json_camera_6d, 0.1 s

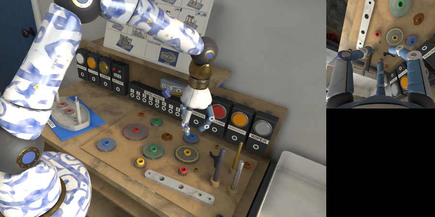R 90 58 802, -7 83 55, 54 -43 73, 45, tips 0 -31 146, 26 15 146, -26 15 146. Base. Camera 685, 7 -83 -55
{"arm": {"position": [0.090, 0.058, 0.802], "rotation": [-0.842, -0.343, 0.417, 0.535, -0.431, 0.726], "gripper": 0.045, "thumb": [0.000, -0.031, 0.146], "index": [0.026, 0.015, 0.146], "middle": [-0.026, 0.015, 0.146]}, "base": [0.000, 0.000, 0.000]}

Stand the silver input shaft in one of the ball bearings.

{"arm": {"position": [0.137, 0.074, 0.781], "rotation": [-0.818, -0.357, 0.451, 0.572, -0.422, 0.704], "gripper": 0.044, "thumb": [0.000, -0.030, 0.146], "index": [0.026, 0.015, 0.146], "middle": [-0.026, 0.015, 0.146]}, "base": [0.000, 0.000, 0.000]}
